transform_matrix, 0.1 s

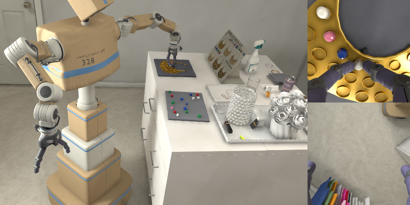R 405 -524 177, 0 0 -100, 0 100 0, 126, tips 0 -74 146, 0 74 147. L 89 767 30, 0 0 -100, 96 -29 0, 11, tips 0 14 146, 0 -14 146. Base. Camera 1188 -994 1071, -47 68 -56, 78 62 9
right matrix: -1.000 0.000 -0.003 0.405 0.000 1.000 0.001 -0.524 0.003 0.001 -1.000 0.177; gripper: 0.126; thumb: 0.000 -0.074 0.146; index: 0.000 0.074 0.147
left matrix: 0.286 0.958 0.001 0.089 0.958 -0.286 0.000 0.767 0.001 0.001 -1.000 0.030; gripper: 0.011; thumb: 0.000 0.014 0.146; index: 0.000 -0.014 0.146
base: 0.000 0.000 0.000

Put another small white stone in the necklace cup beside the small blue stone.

right matrix: -1.000 0.000 -0.003 0.405 0.000 1.000 0.002 -0.524 0.003 0.002 -1.000 0.177
left matrix: 0.286 0.958 0.001 0.090 0.958 -0.286 0.001 0.767 0.001 0.001 -1.000 0.031; gripper: 0.000; thumb: 0.000 0.013 0.145; index: 0.000 -0.012 0.146
